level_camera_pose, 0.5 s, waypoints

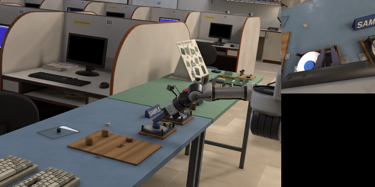R 117 535 1768, -66 68 33, 44 0 90, 19. Camera 578, 2 23 97, 100 -8 0
R529634692434568533544500590019

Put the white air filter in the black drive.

R529634692435568532544500590034
